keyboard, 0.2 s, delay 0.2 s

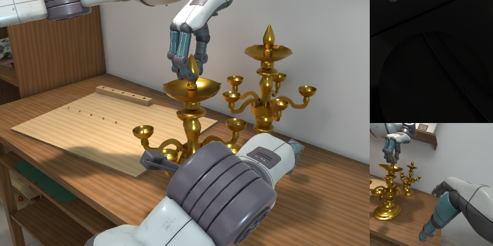R 95 386 566, 3 86 52, 65 -41 64, 119, tips 21 -14 152, 30 130 154, 6 130 155. L 8 293 894, -1 100 -2, 57 3 82, 23, tips 22 -36 152, 34 -79 155, 9 -79 154. Base. Camera 664, -1 42 91, 100 3 0

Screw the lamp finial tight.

L> q20 z2 thumb 0 2 0 index 0 -1 0 middle 0 -2 0
